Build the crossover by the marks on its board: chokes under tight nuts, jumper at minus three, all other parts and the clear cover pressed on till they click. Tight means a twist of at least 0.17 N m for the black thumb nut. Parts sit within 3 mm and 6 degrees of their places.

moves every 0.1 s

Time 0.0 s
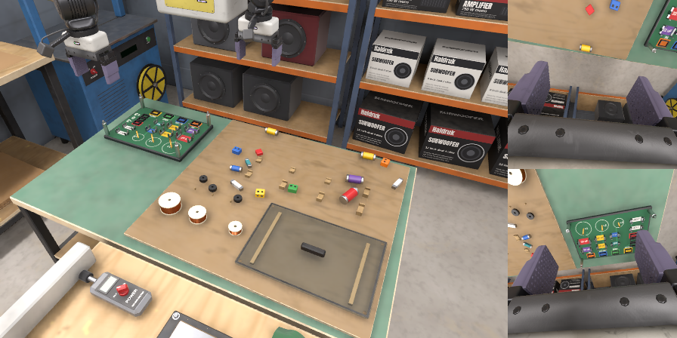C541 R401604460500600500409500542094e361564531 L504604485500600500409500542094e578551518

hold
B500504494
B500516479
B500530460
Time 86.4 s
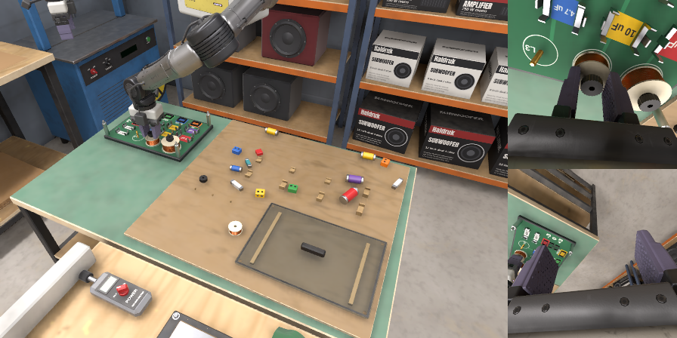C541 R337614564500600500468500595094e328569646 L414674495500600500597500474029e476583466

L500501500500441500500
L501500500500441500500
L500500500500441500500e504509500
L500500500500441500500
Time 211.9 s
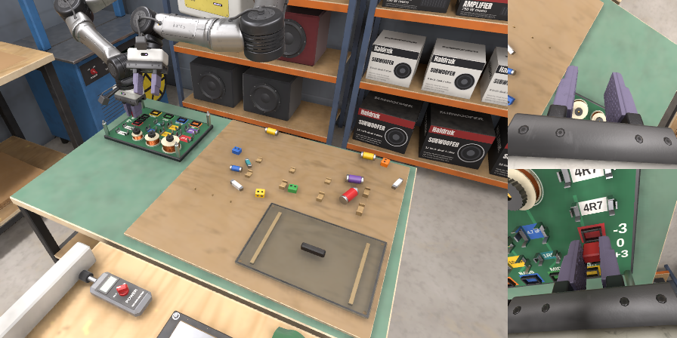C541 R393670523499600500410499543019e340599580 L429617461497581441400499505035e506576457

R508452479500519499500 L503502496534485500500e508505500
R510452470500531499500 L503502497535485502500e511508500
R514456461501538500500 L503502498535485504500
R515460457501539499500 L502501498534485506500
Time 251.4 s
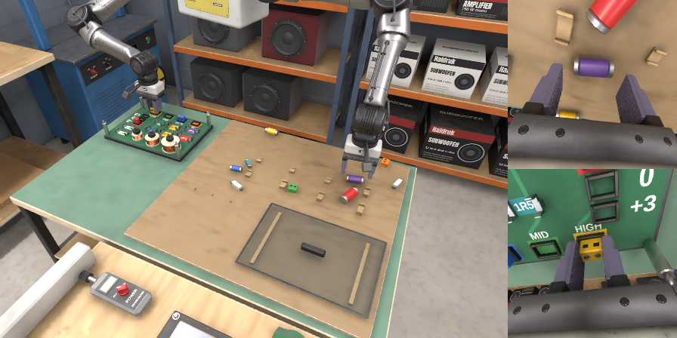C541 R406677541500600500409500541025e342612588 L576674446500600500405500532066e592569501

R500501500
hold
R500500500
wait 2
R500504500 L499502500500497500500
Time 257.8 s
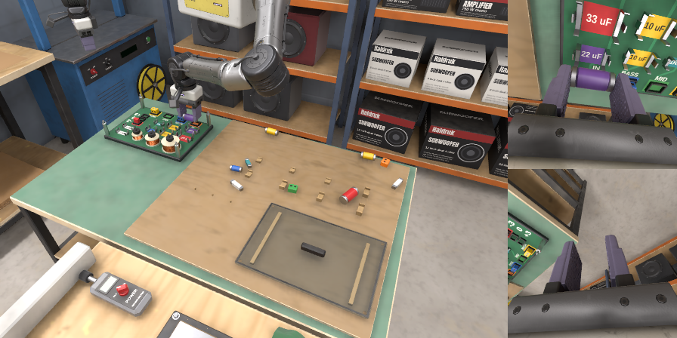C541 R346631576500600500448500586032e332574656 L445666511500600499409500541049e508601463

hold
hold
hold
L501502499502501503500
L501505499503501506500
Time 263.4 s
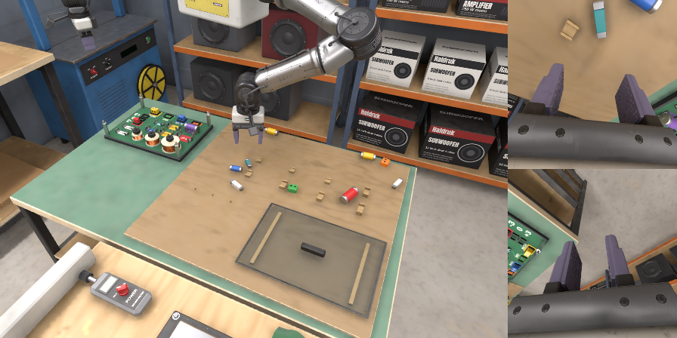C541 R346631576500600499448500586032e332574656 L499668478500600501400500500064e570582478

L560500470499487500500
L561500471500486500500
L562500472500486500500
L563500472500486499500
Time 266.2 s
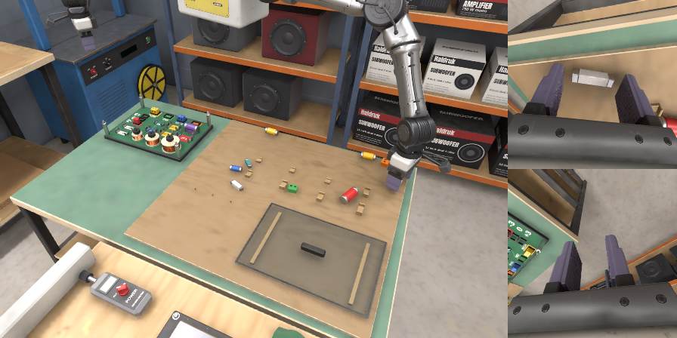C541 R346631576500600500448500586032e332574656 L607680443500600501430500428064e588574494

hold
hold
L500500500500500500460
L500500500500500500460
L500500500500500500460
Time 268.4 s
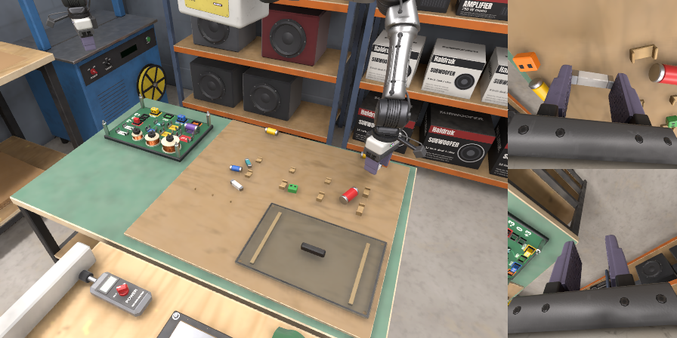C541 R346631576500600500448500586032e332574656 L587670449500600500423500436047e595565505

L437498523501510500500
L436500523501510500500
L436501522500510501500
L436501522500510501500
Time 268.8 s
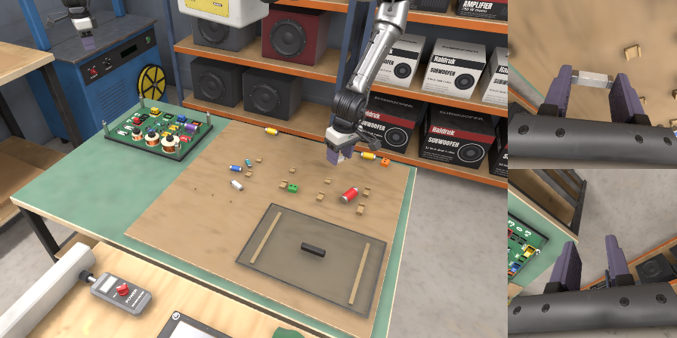C541 R346631576500600500448500586032e332574656 L561669458500600500415500448047e594564504

L437500522500510500500
L437500522501510500500
L437500522501510501500
L437501522500510501500
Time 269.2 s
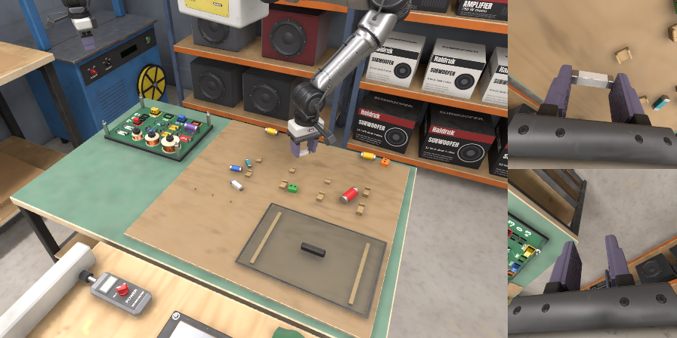C541 R346631576500600500448500586032e332574656 L538669466500600500409501459047e589569496

L437501523500511500500
L437500523500511500500
L437500522501510500500e466525468
L438500522501510500500e459525467
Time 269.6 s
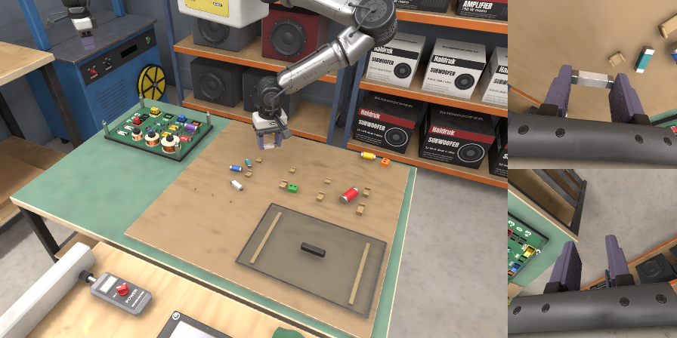C541 R346631576500600500448500586032e332574656 L509670476500600500403500475047e577579484

L437500522500510500500e453526467
L437500522500510501500e449526470
L437500522500510501500
L437500522500510500500
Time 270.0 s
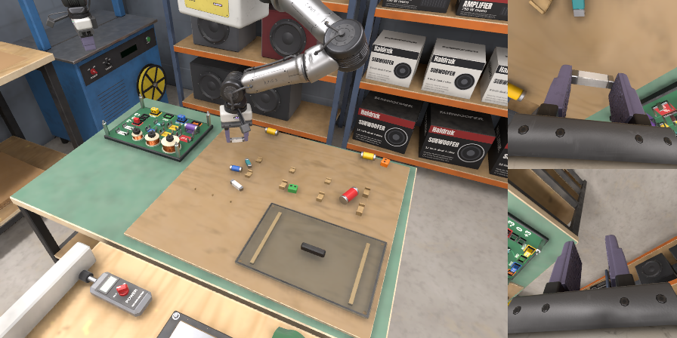C541 R346631576500600500448500586032e332574656 L483669485500600500401500489047e557590471

L437500522500510500500
L437500523500511500500e433521485
L437500523500511501500e431517489
L437500522500510501500
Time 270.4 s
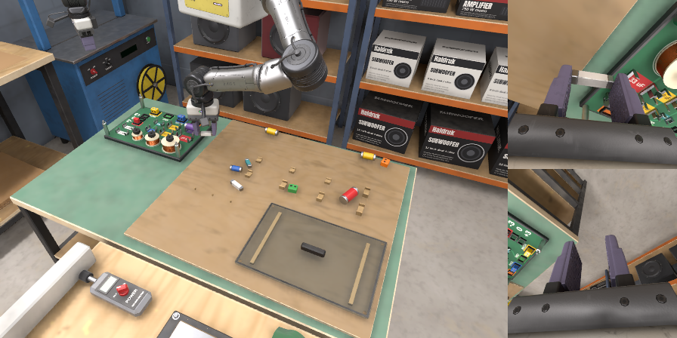C541 R346631576500600500448500586032e332574656 L457670493500600500400500504047e529599464

L437500522500510500500
L437499522500510500500
L437500522500510500500e433508509
L438500522500510501500e434504513
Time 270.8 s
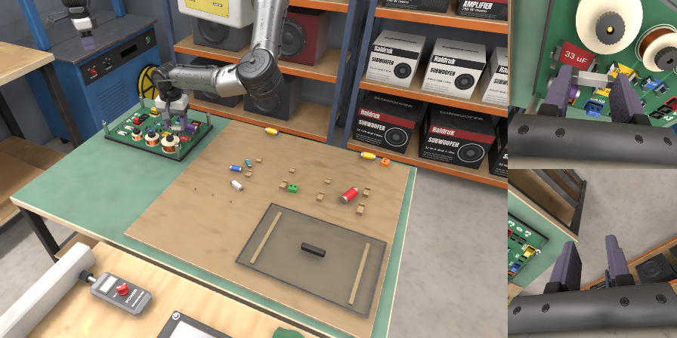C541 R346631576500600500448500586032e332574656 L431670502501600500402501518047e501605465

L438500522500510501500
L438500522500510501500
L438499522500510500500
L443499520500509500500
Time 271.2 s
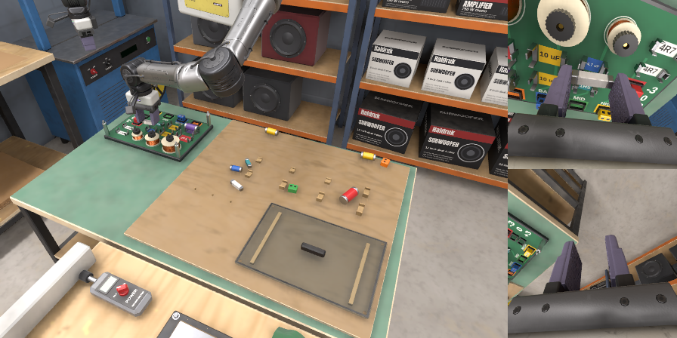C541 R346631576500600500448500586032e332574656 L409670510500600500405500531047e476606473

L450499518500508501500e455497525
L462500513500507501500
L474500509500505500500
L487501504
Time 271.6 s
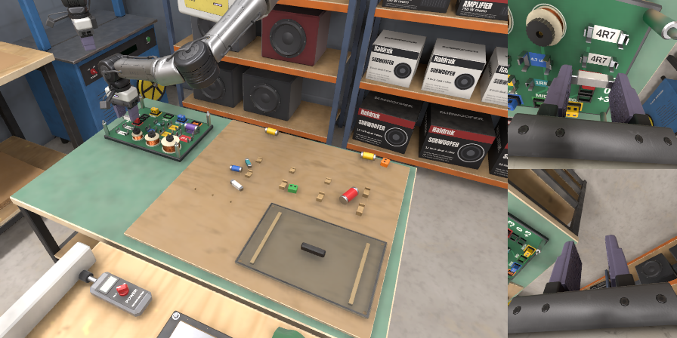C541 R346631576500600500448500586032e332574656 L389669517500600500409500541047e461605482

L496500502
L500500500
hold
hold
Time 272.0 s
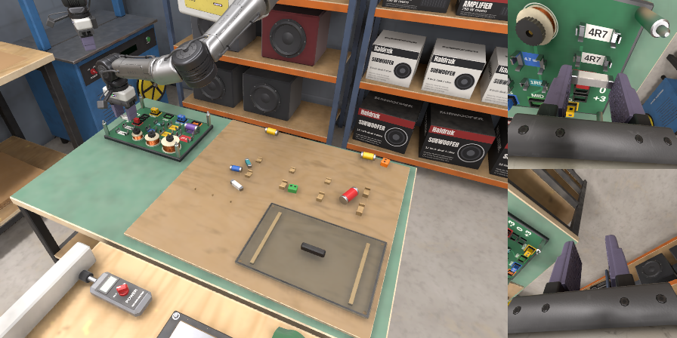C541 R346631576500600500448500586032e332574656 L387669517500600500409500542047e460606483

L500503499501500504500
L500506499503500507500
L501510499503500507500
L500512499502500505500
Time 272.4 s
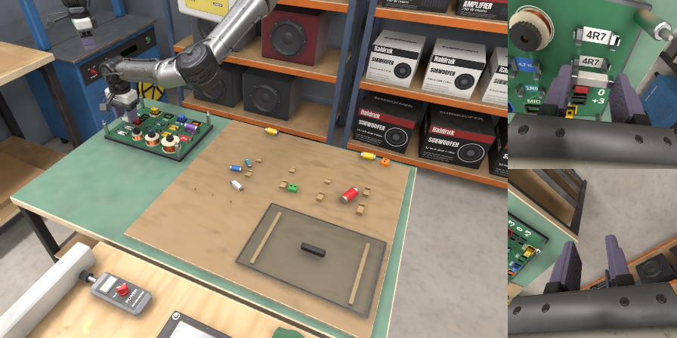C541 R346631576500600500448500586032e332574656 L388672517493600503409493542047e463608482

L499511500
L499509500
L500507500
L500505500
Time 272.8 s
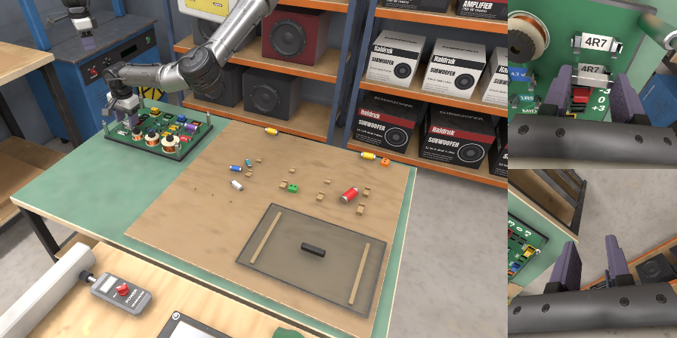C541 R346631576500600500448500586032e332574656 L387675517491600504410490542047e464610483

L501503500
L501502499500500499500
L501503499498500495500
L500503500496500492500
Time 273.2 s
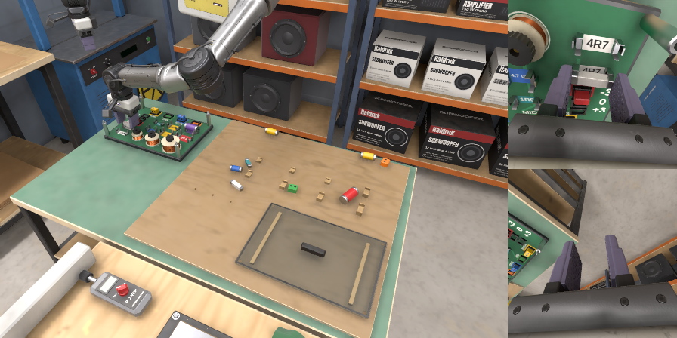C541 R346631576500600500448500586032e332574656 L387676517492600504409491542047e463610483

L499504500496500493500
L499504500
hold
hold
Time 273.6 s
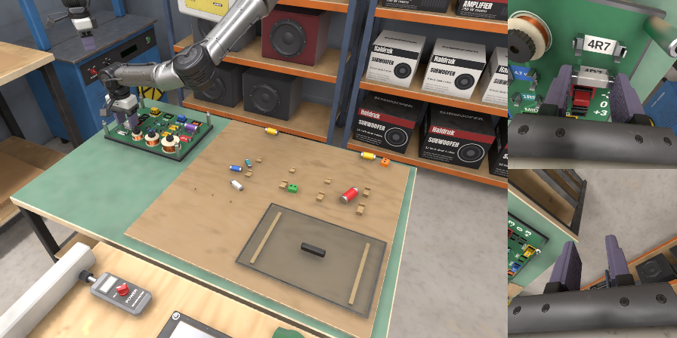C541 R346631576500600500448500586032e332574656 L387677517500600500409500542047e460610485

L500506500
L500509500
L500510500
L500510500
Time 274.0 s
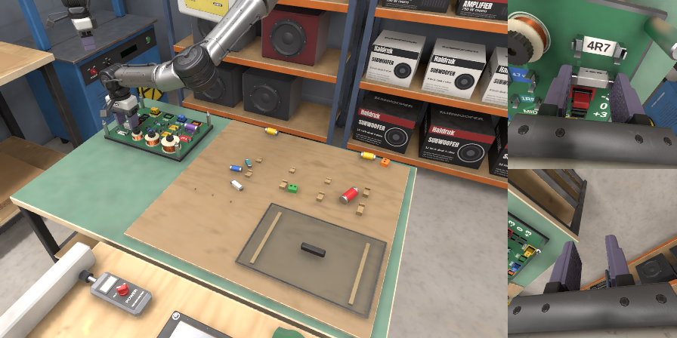C541 R346631576500600500448500586032e332574656 L387678517500600500409500542047e460610486

L500511500
L500510500
L500506500
L500503500
L500500500e500496498
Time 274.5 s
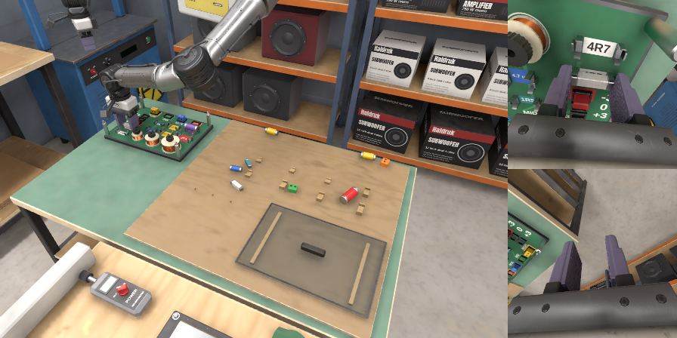C541 R346632576500600500448500586032e332574656 L387678517500600500409500542047e460611486

L500499500
L500498500
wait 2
L500500500
L500502500
L500501500
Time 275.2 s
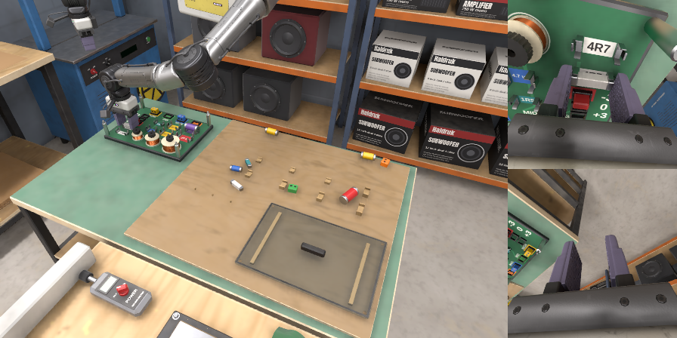C541 R346631576500600500448500586032e332574656 L387678517500600500409500542047e459610486

L500500500500500500510
L500499500500500500507
hold
hold
hold
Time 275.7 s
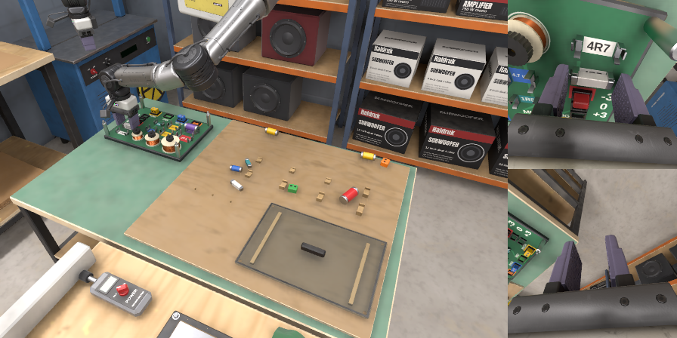C541 R346631576500600500448500586032e332574656 L387678517500600500409500542054e459610486

hold
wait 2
L500490500
L502479499500500500510
L510470492500501500500
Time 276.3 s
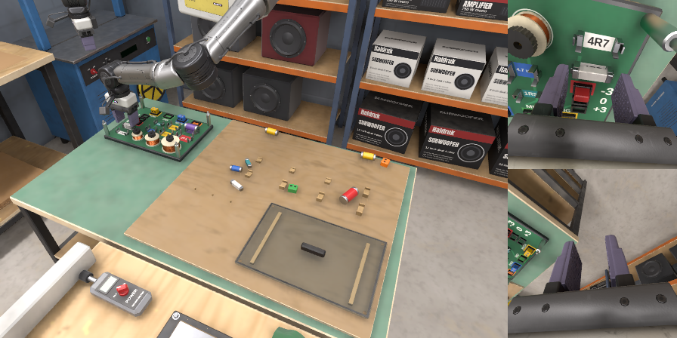C541 R346631576500600500448500586032e332574656 L387675517500600500409500542054e460608484

L521468483500502500500
L536474472500504500500e534482468
L547484464500505500500e547484465
L553494460501506499500e555487467
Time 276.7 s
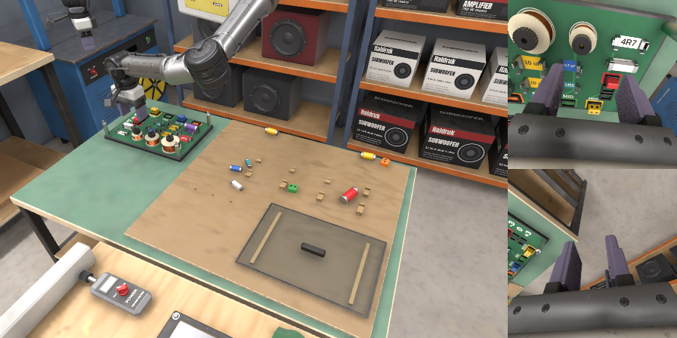C541 R346631576500600499448500586032e332574656 L400663507499600499411500546064e473601472

L554499459501506499500
L554501459500506499500
L554501459500505500500
L554500459500505500500e560487485
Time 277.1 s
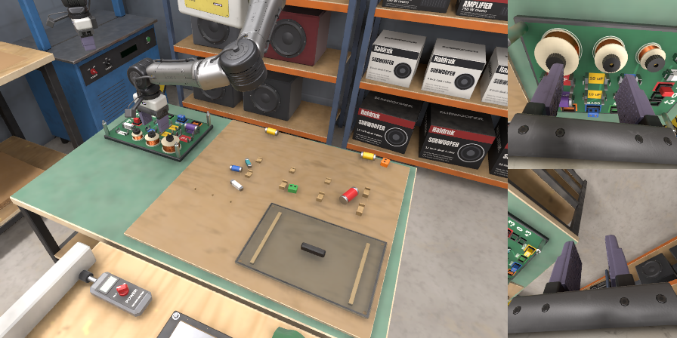C541 R346631576500600499448500586032e332574656 L423663490500600500415500553064e497597463

L554500459500506500500e559484489
L554500459500506499500
L554501459500506499500
L554501459500505500500
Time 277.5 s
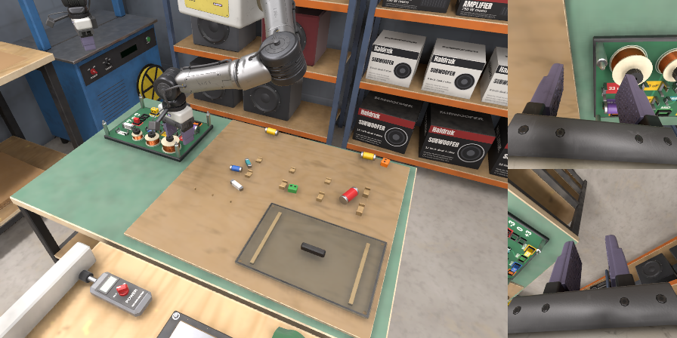C541 R346631576500600499448501586032e332574656 L442663476500600500420500559064e522591460

L553500460500505500500
L553500459500505500500e549483507
L553501459500506499500
L553503459500506500500
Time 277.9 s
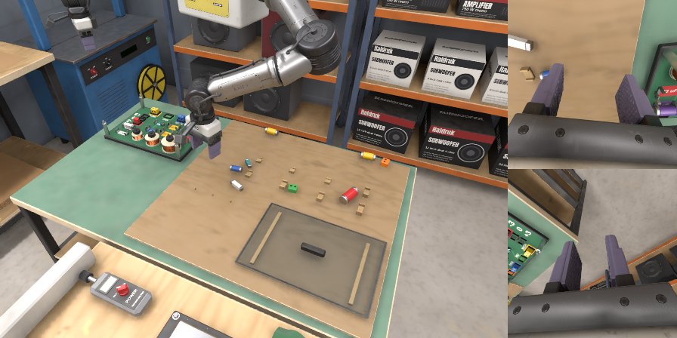C541 R346631576500600499448500586032e332574656 L467663457500600500425500566064e543585463

L552508461500506500500
L545518467500505500500
L534527474499504499500
L519529485499503499500
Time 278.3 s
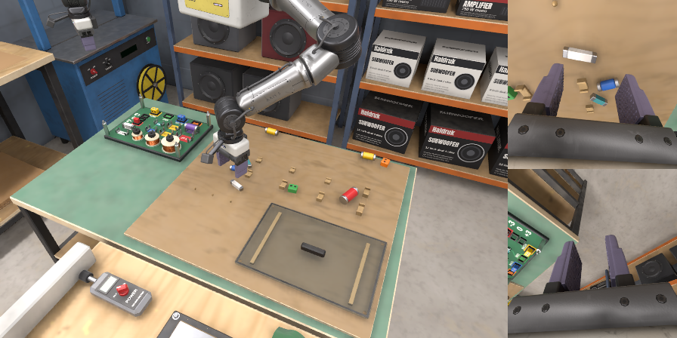C541 R346631576500600499448500586032e332574656 L484668445500600501430499571064e554585468

L509525493500503500500
L502515498
hold
hold
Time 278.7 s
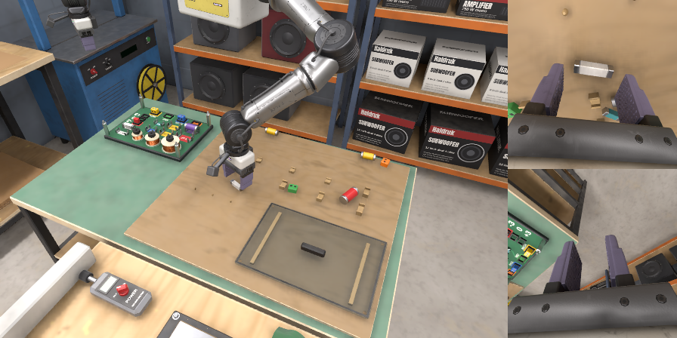C541 R346631576500600500448500586032e332574656 L488677442500600500432500574064e553588468

hold
hold
L500505500
L500509500499499500500
L500511501
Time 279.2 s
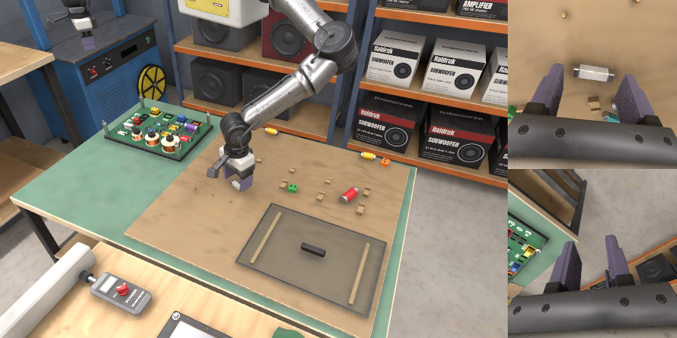C541 R346631576500600500448500586032e332574656 L488678442500600500432500573064e552588468

L500508501
L500505500
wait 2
L500500500500500500460
L500500500500500500460
L500500500500500500460
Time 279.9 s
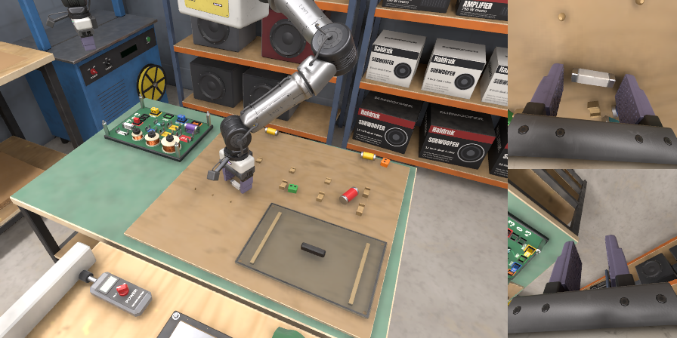C541 R346631576500600500448500586032e332574656 L488681442500600500432500573064e551590468

hold
hold
L500500500500500500460
L500500500500500500460
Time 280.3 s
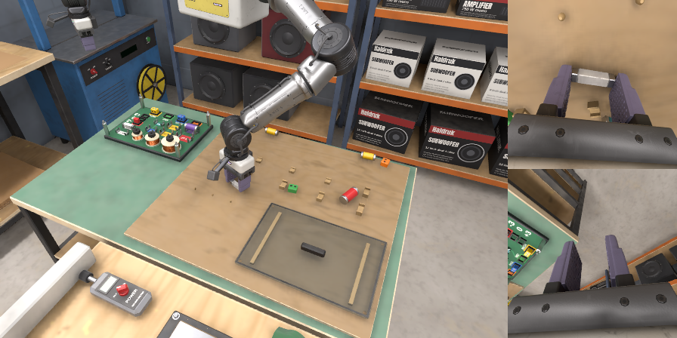C541 R346631576500600500448500586032e332574656 L488681442500600500432500573047e551590468

L500500500500500500490
L500500500500500500490
L500500500500500500490
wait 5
L500490500e502492499
L500479500
L498465501
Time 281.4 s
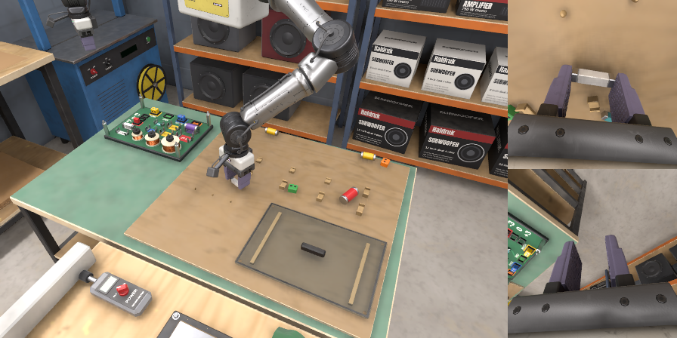C541 R346631576500600500448500586032e332574656 L488677442500600499432500573047e553587468

L493458505
L480456513500498500500
L467461522501496500500
L455475530501495500500
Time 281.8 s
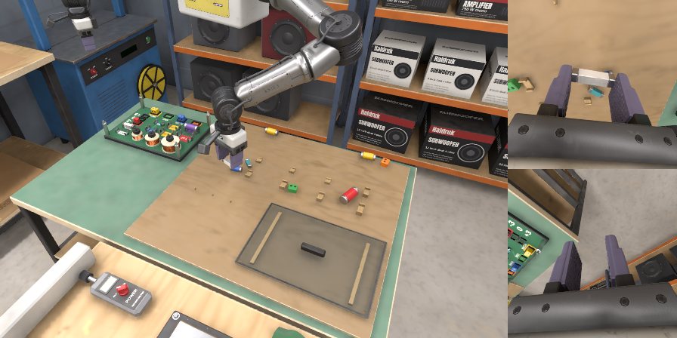C541 R346632576500600500448500586032e332574656 L483662445500600499430500572047e554582467

L449489533500495500500e464504486
L447498536500495500500e455506485
L446500535500495500500
L446500535501494500500
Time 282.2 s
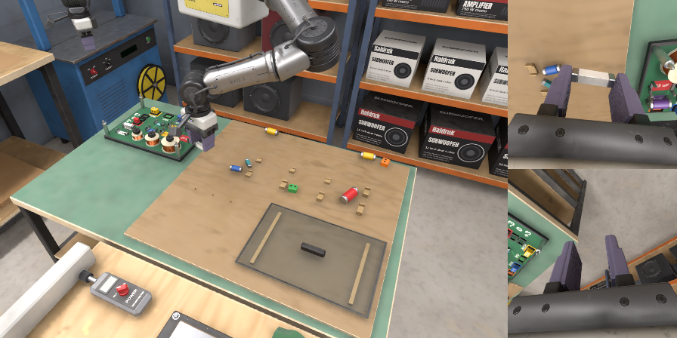C541 R346632576500600500448500586032e332575656 L459657461500600499425501566047e537584461

L447500536501494500500
L447500536500495500500
L447500536500495500500e444509499
L446500535500495501500e442509503
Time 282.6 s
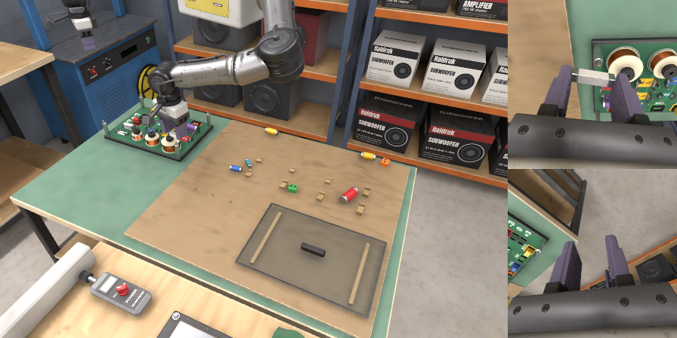C541 R346631576500600500448500586032e332574656 L437657475501600500420501559047e515590459

L447500535500495501500e443507506
L447500535500495500500
L447500535500495500500
L447500535500495500500
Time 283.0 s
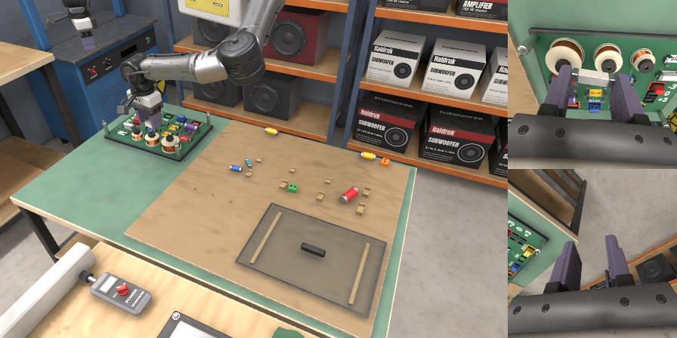C541 R346632576500600500448500586032e332574656 L418657487501600500416501554047e490593463

L448501536500495501500
L447502536500495501500e445506526
L449506534500495501500
L456515529500495500500
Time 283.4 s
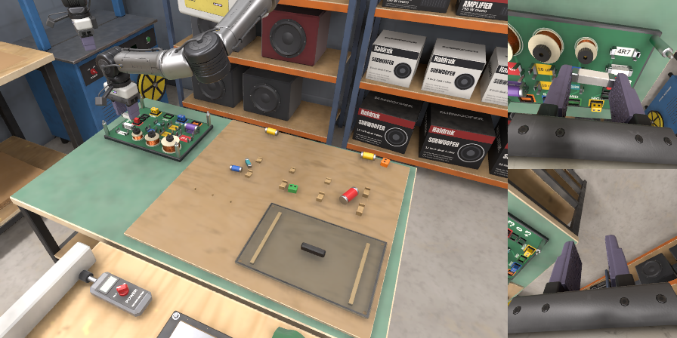C541 R346631576500600500448500586032e332574656 L393658503500600500412500547047e468597473

L468524522500495500500
L482528513
L492525505499498501500
L498515500
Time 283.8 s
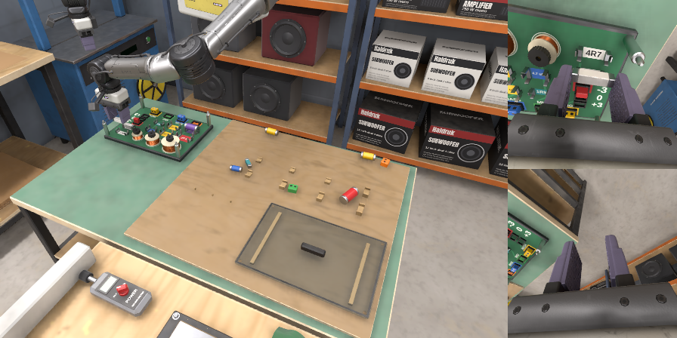C541 R346631576500600500448500586032e332574656 L384667510501600500410501543047e459603483

hold
hold
hold
hold
L501503500502500503500
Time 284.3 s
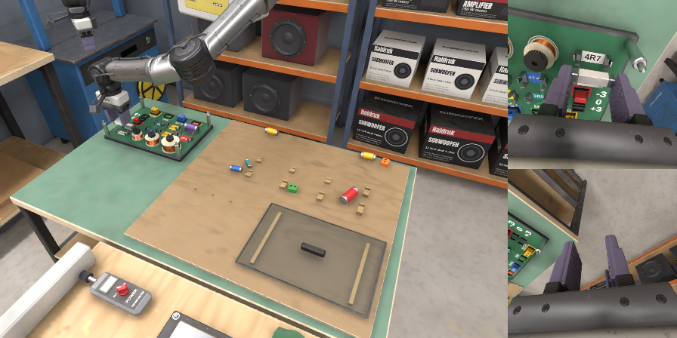C541 R346631576500600500448500586032e332574656 L384669510500600499409500542047e459604483

L501507500504500506500
L501511499504500506500
L500512500502500505500
L499510500501500503500e502503500
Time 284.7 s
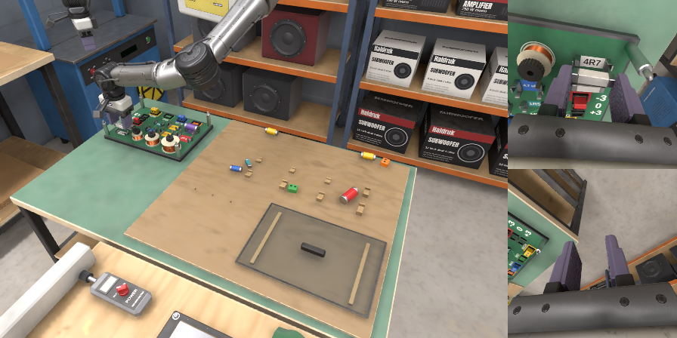C541 R346631576500600500448500586032e332574656 L384673509493600504410492542047e462607482

L499508501
L499506500
L500506500
hold
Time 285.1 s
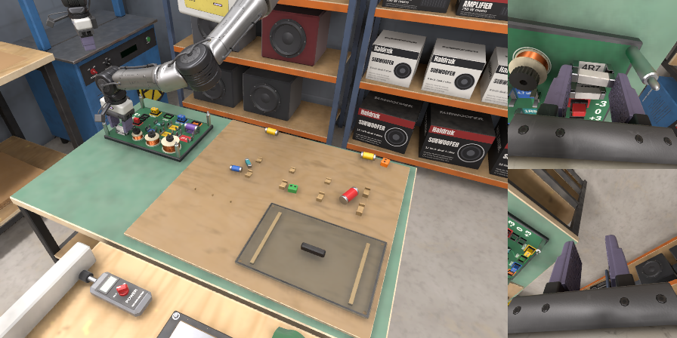C541 R346631576500600500448500586032e332574656 L384676510491600504410491542047e462608482

L501502499500500499500
L501502500498500495500
L501503500496500492500
L500503500496500493500
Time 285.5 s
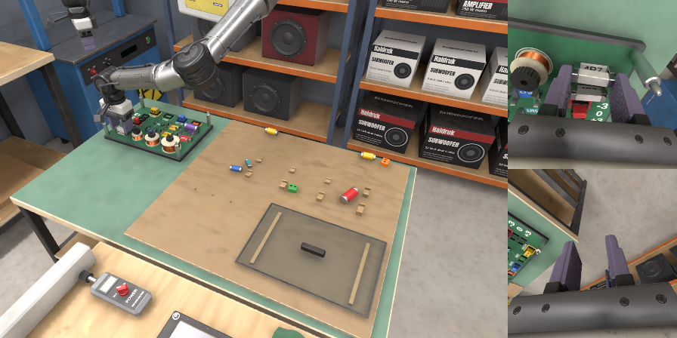C541 R346631576500600500448500586032e332574656 L384677509496600502409495542047e460607484

L500504500
hold
L500503500
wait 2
L500505500
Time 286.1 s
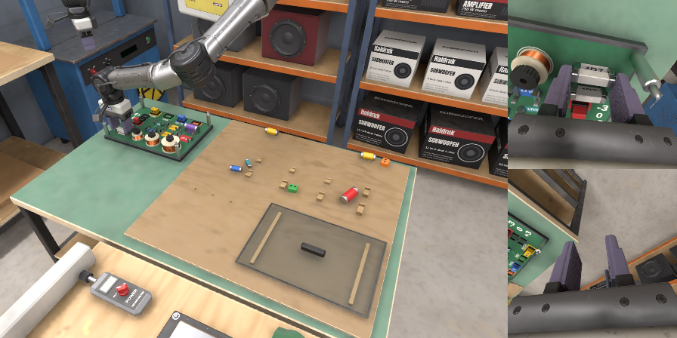C541 R346631576500600500448500586032e332574656 L384677509500600500409500542047e458607485

L500508500
L500510500
L500510500
L500510500
L500509500
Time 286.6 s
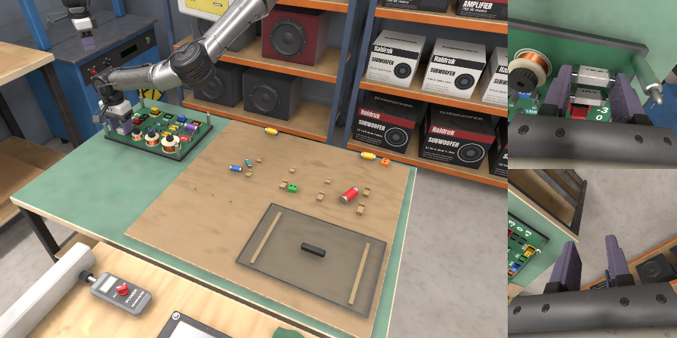C541 R346631576500600499448500586032e332574656 L384678510500600500409500542047e458608486

L501506500
L501503500
L500500500
L500499500
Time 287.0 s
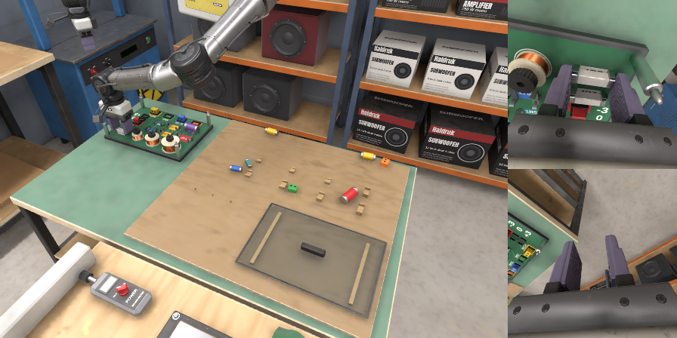C541 R346631576500600500448500586032e332574656 L384678509500600500409500542047e458608486

L500498500
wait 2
L500500500
L500502500
L500501500
L500500500500500500510
L500499500500500500507
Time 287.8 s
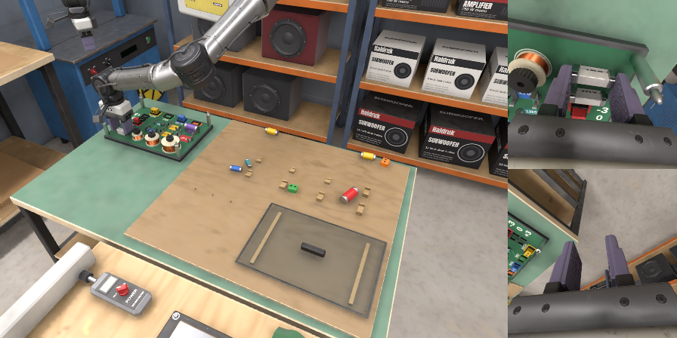C541 R346631576500600500448500586032e332574656 L384678509500600500409500542047e458608486

hold
hold
hold
hold
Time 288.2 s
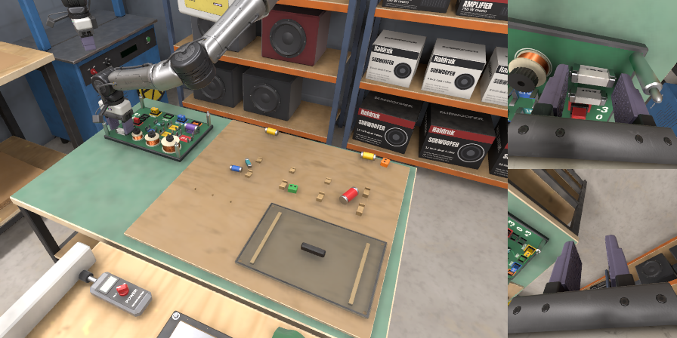C541 R346631576500600500448500586032e332574656 L384678510500600500409500542054e458608486

hold
hold
L500490500
L501479500500500500520
L505466497500499500500e506480485
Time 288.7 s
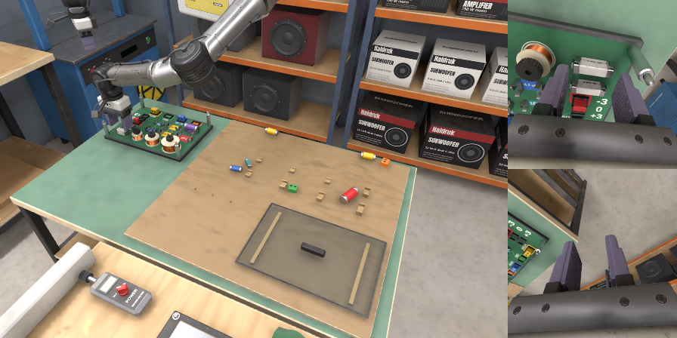C541 R346631576500600500448500586032e332574656 L384674510500600500409500542054e459606484

L514460493500497500500e513476478
L530462486500494500500
L546472479500491500500
L557485474501490499500
